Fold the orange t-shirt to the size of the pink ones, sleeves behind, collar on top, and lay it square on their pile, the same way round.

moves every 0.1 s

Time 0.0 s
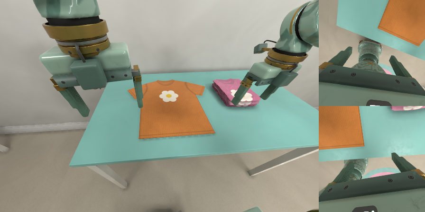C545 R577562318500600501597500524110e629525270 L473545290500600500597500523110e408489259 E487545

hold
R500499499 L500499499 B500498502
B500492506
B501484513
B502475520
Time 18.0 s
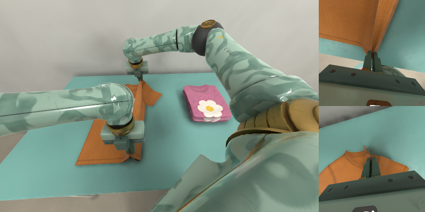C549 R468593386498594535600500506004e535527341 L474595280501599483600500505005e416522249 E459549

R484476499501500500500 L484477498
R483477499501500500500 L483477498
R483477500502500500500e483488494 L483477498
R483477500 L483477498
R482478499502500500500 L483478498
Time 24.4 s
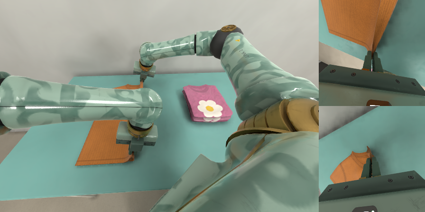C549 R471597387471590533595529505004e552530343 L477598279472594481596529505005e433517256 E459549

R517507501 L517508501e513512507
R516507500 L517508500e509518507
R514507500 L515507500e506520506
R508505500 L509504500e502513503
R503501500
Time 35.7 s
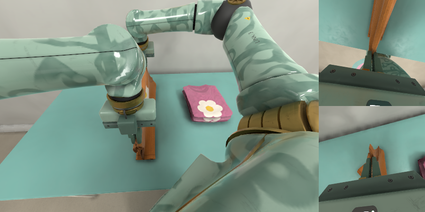C549 R477571387498591541600500506004e547515340 L484573279501598482600500505004e422512250 E459549

R519489501 L519490501
R518491501 L518492500
R516493500 L517493500
R515494500 L516494500
R514495500 L514495500e510500504
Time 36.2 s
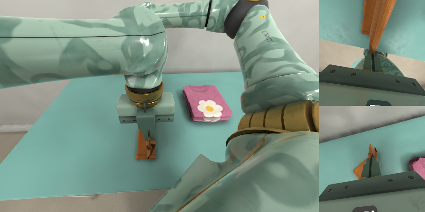C549 R487567387498591541600500506004e555514339 L494569280501598482600500505004e430509253 E459549

R513496500 L512497500
R508497500 L508498500
hold
hold
hold
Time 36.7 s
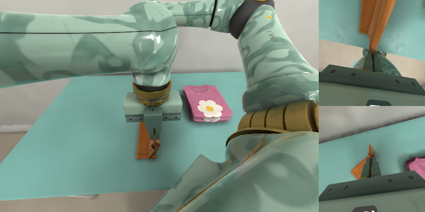C549 R490566387498591541600499506004e559514339 L497568280501598482600500505004e433509254 E459549

hold
hold
hold
hold
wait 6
R502502499 L501501499
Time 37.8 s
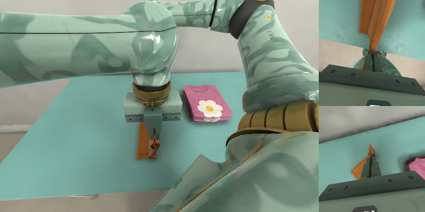C549 R490566387498591541600500506004e559514339 L496568280501598482600500505004e433509254 E459549

R502505499 L500503499
R499507500 L498505499500500499500
R494508500500500498500 L493507499501499498500
R488508499501500497500 L488508499501499497500
R484507498501500496500e476495501 L484508498500500496500
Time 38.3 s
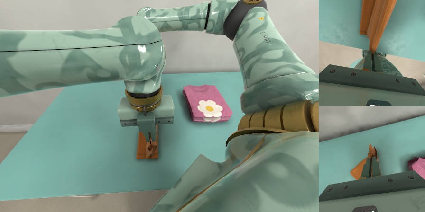C549 R487570387501591541600497506004e555515340 L493572280505599483600496506004e429512253 E459549

R482508498500500495500 L482509498500500495500
R481509499500500495500 L480510498500500496500
R480513498501500496500 L479512498500500496500
R479514498501500496500 L479514498500500495500
R480516499501500495500 L480516498500500495500
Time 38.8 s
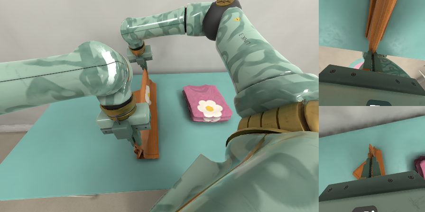C549 R477576387508591541599489505004e540515340 L483578279512598484599488506004e416520249 E459549

R481517499500500495500 L481518498500500496500
R484519499500500496500 L484520499500500496500
R485520499501500496500 L485521498500500495500
R487521499501499495500 L486522498500500495500e483528490
R488521498501499495500 L488522498500500495500
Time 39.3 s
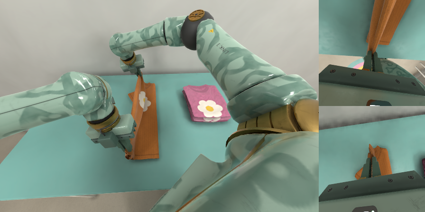C549 R468588386517589542598479506004e526521338 L474589279522596484598479506004e406532243 E459549

R490520499501500495500 L489520499500500496500
R490517499500500496500 L490518499501500496500
R489515499500500496500 L489515499501500496500
R488512499 L488512498500500497500
R486510499501500498500 L486510498500500498500
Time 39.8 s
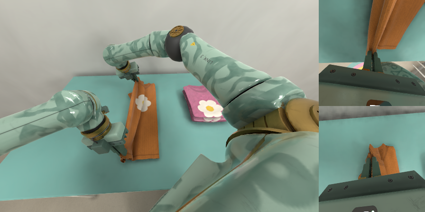C549 R462596386523588542596473505004e515529335 L468598278528595484596472505004e400542238 E459549

R485509498501500498500 L485510498500500498500
R484509498 L484509499
R485508499 L485508499
R491504500 L491505499
R497501499
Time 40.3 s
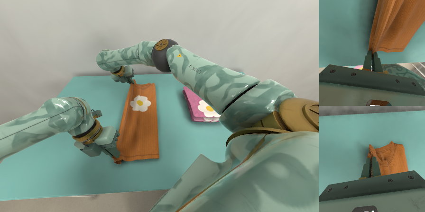C549 R455600385524587542596471505004e505536330 L461602278530594484595471505004e396546233 E459549

L500499499
hold
hold
hold
R501499500500500499500
R501498501 L501499499
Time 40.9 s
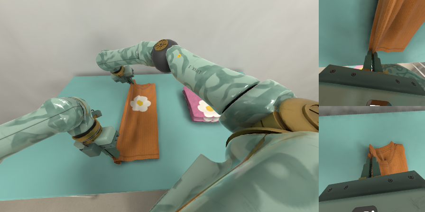C549 R455600385525587542595471505004e504536330 L461602278529594484596471505004e396546233 E459549

hold
L501499500
hold
hold
R495503499500500501500 L496503499
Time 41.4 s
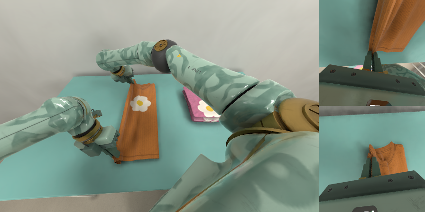C549 R455600386525587542595471505004e504536330 L461602278529594484596471505004e396546233 E459549

R489506499500500502500 L491506498500500501500
R487508499 L488508498
R489507499 L489509498500500501500
R491508499500500501500 L491510499500500502500
R492508500500500502500 L492509499
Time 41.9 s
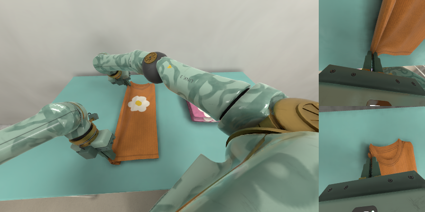C549 R449605385522588542596473505004e497542324 L455607278527595484596473505004e395548231 E459549

R493508500 L493507499
R494506499 L494505499500500501500
L497503499
hold
hold
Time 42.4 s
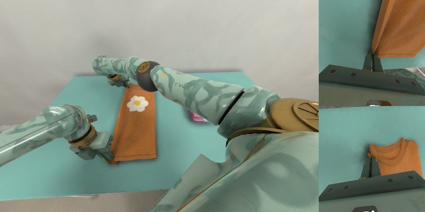C549 R447607385522588542596474505004e492547320 L453609278526595484596474506004e394549229 E459549

hold
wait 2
R500499500500500501510 L499500499500500501510
R498499499500500502521 L498499499500500502522
R496499499500500504500 L497498500500500503500
R495497499500500505508 L496497500500500504507
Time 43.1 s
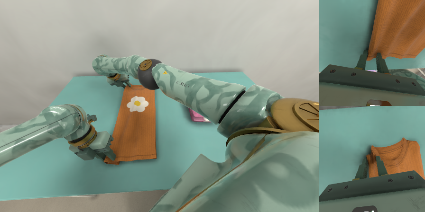C549 R446607385519589542597477505025e494545321 L452609277524596484597477505026e394548230 E459549

R497494500500500505500 L496494500500500505500
R497489500500500505511 L498489499500500505510
R501481500500500507500 L501481499499500508500
R505472500499500510512e534466523 L505473500499500511512
R512465500499500512500e543461525 L512465501500500512500e516464518
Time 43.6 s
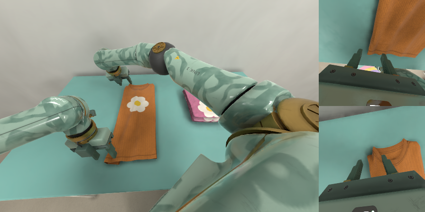C549 R445599385508591542599489505056e505535330 L452601277511598483599489506055e397538234 E459549

R515463500499500512500e544465521 L515463501500500511500
R511475499499500508500 L510475500499500507500
hold
L500499499
hold
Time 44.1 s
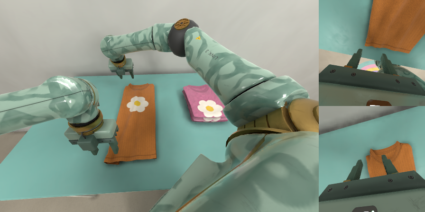C549 R449589385498591541600500505056e517526336 L456591278501598483600500506055e402528239 E459549

R502498499500499500500 L501499500501501500500
R504498497499496500500 L500499504501504500500
R507499493499493500500 L498500508501507500503
R510500490499491500500 L498500510502510500500
R511499489498490500503 L499500511502511500500
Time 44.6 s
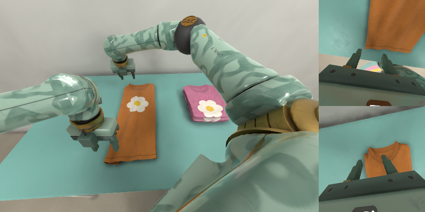C549 R452589383494592539599500514056e522524338 L455591281499599484600500496058e403529240 E459549

R511499488498489500500 L498499512502512500500
R512500487498488499500 L497499513503513500500
R514500486497487499500 L498500515503514499500
R514499485497487499505 L498500515503514499503
R514499484497486499500 L498500516503515499500
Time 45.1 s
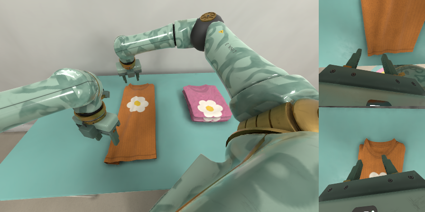C549 R459589376487593534593500536058e535523341 L454591288497599489596500472061e404533242 E459549

R515500483497485499505 L497500517503516499500
R515500482497484499500 L498500518503516499500
R515500482498484499500 L498500519504516499503
R515500482498484498500e521498500 L498499519504517498500
R515500481497484498503 L498500518503517498500e506516504
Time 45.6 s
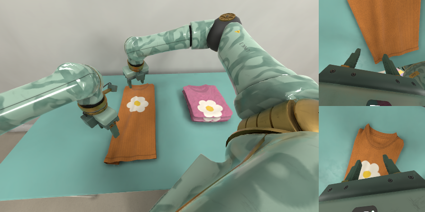C549 R466590368481595526581500559063e547524342 L453591297497600495585500448064e407538245 E459549

R515500480497483498500 L498500519503517498500
R515500480498483498500 L499501519503517498500
R515501480498483498500 L498500520503517497500
R514501480498483498500 L499500520503517497504
R513501480498483498500 L499500519503516497500
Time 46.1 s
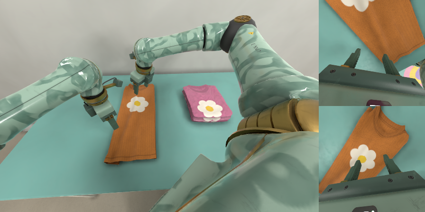C549 R473590358478596516559500581066e558525342 L451592308502600500565499424064e411546248 E459549

R512500480498484497503 L499501519503516497500
R512502481498485497500 L499502519502515497500
R512504481499485498504 L500504518502515497500
R511507482499485498500 L500506517502514497500
R510508482499486498500 L500509516502513497503
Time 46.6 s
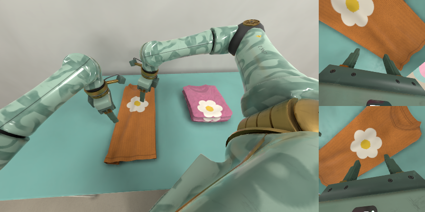C549 R480592347478597507530500595070e564527341 L451594319509600503538499407068e418551251 E459549

R509510483499487498500 L500511516502512498500
R508511484499488498500 L501511515501512498500
R508512485499488498500 L501511514501511497500
R507512485500489498500 L501511512501510497500
R506511486500490499500 L500511511501509498500
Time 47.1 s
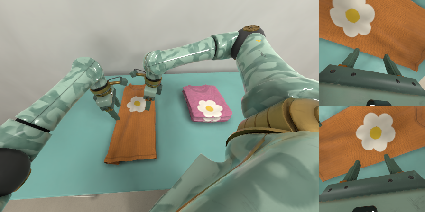C549 R484598339481598502510500600070e566531341 L451599326514599502519499402071e427553255 E459549

R505510488500491499503 L501510511501508498500
R505509489500492499500 L501509510501507498500
R505508490500493499500 L501507508501506499500
R503505494 L501504505501504500500
hold
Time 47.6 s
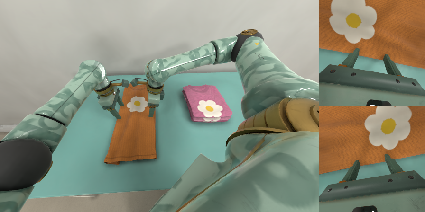C549 R487603334482598499495500600073e567533341 L451604332517598501505500400071e436552259 E459549

L500499500
L499499499
hold
hold
hold
R500502500 L501502499
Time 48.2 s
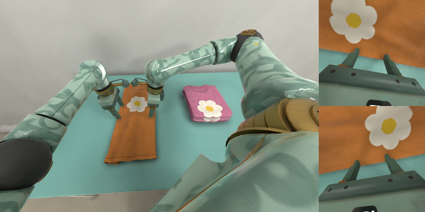C549 R487604334482598499495500600073e567533341 L451604332517599501505500400071e436552259 E459549

R500505500 L501505499
R499508499 L501508499
R499509499 L501508500
R499509499 L501509500
R500509499 L501509499
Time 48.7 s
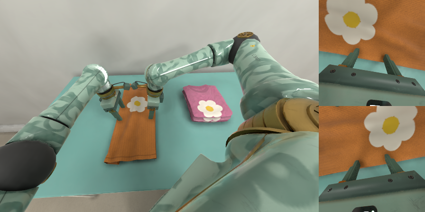C549 R486608334482598499495500600073e566535341 L452608332517598501505500400071e437554259 E459549

R500508500 L500508499
R499506500 L500506499
R499503500500500500497
R500502499500500500509 L500503499
hold
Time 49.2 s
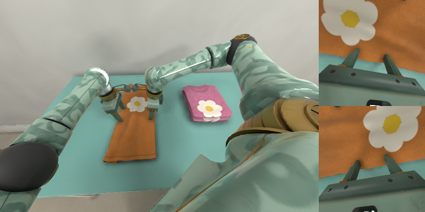C549 R486610334482598499495500600070e565536342 L452611332517599502505501400071e437555259 E459549

hold
R500501500
hold
hold
R500502500500500500493 L500503499499500499494
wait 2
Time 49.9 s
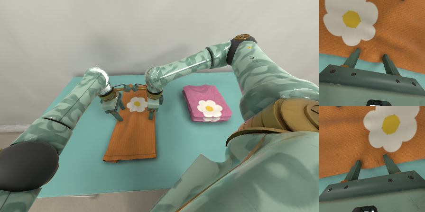C549 R486610334482598499495500600065e565536342 L452611332518598501505501400065e437555259 E459549

hold
R500501500500500500494 L500502499499500500493
hold
hold
hold
R501502499500499500493 L500503499500500500493
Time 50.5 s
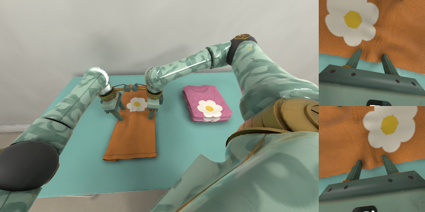C549 R486610334482598499495500600059e565536341 L452610332518598501505500400059e437555259 E459549

hold
hold
L500502499499500500500
R500501500499500499493 L500502499499500500492
hold
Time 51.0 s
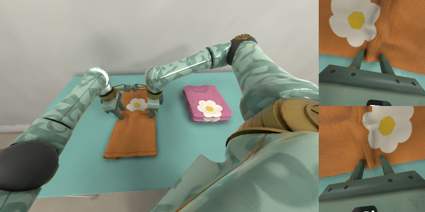C549 R486610334482598499494500600045e565536342 L452611332517598502505501400045e437555259 E459549

R500502500500500500500
hold
R501501500500500500493 L500502499499500500493
hold
hold
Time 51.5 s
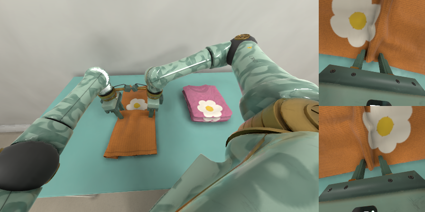C549 R486610334483598499494500600038e565536341 L452610332517598501505500400038e438555259 E459549

hold
R500502499500500500492 L500502499500500500493
hold
hold
hold
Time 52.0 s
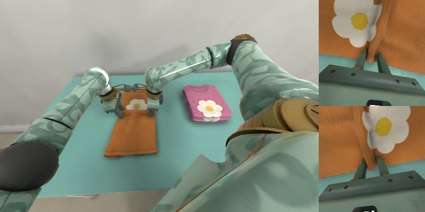C549 R486610334482598499494500600031e565536341 L452611332517598501505501400032e437555259 E459549

R500501500500500500493 L500502499499500500492
hold
hold
hold
R500501499500500500493 L500502499500500500493
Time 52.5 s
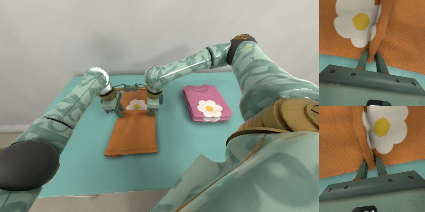C549 R486610334482598499494500600017e565536341 L452610332517599501505500400018e438555259 E459549

hold
hold
hold
R500501500499500500491 L500502499500500499491
hold
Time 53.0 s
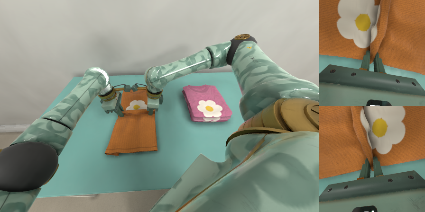C549 R486610334482598499494500600010e565536341 L452610332517598501505501400012e437555259 E459549

L500503499499500500500
hold
R501502499500500500495 L500503499500500500494
R501502499500500500495 L499503499500500500494
L499502499
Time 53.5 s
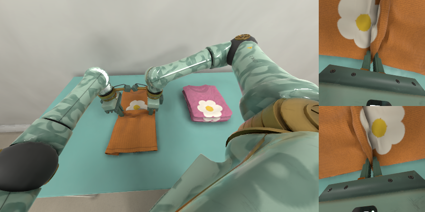C549 R486610334482598499494500600007e565536341 L452610332518598501505500400008e437555259 E459549

hold
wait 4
R500501500
R500496500e499494500 L499497499
R500491500 L499492499
R500487499 L500488500
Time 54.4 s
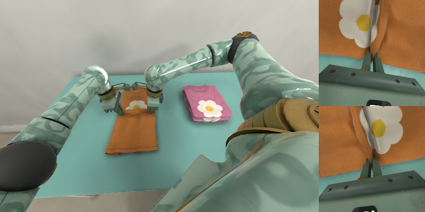C549 R486608334482598499494500600007e565534341 L452608331518598501505500400008e437554258 E459549

R501485499 L500485500
R501483500501500500500 L501483500
R500482500 L500482499
R500481499 L500481499501500500500
R500480499 L500479499
